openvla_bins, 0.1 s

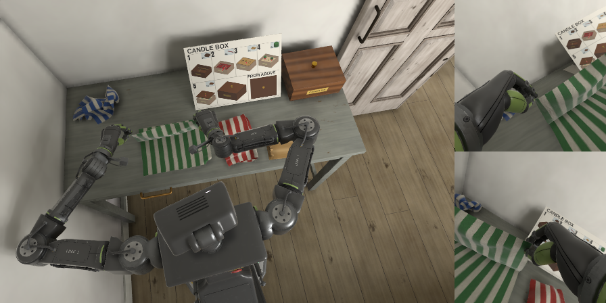R -119 -122 1194, -31 -5 95, -27 -95 -14, 0, tips 17 44 122, 24 55 125, 5 51 123, -10 43 56, -22 41 51. L -403 -72 1173, 24 -14 96, 5 99 13, 0, tips 16 -48 121, 24 -52 125, 5 -48 122, -10 -43 56, -22 -42 51. Base. Camera 2052, -2 -36 -93

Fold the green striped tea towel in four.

130 136 131 128 128 127 0 128 128 128 128 128 128 128 128 128 128 128 128 128 128 128 130 136 131 128 128 128 0 128 128 128 128 128 128 128 128 128 128 128 128 128 128 128 128 128 128
